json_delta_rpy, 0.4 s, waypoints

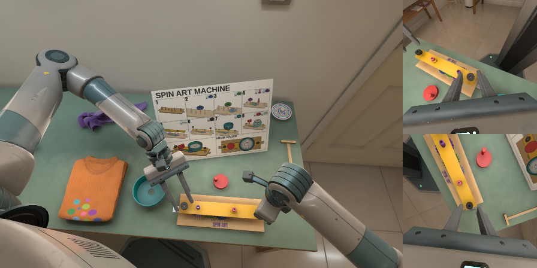R 441 -220 105, 0 1 -100, 100 -8 0, 43. L 330 10 84, -32 -57 -76, -87 49 0, 42. Base. Camera 217 -143 832, 43 27 -86, 52 -86 -2

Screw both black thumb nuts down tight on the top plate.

{"right": {"position": {"x": -0.1, "y": -0.4, "z": -0.3}}, "left": {"position": {"x": 0.6, "y": -1.8, "z": 27.6}, "rotation": {"roll": 20.1, "pitch": -10.8, "yaw": 11.8}}}
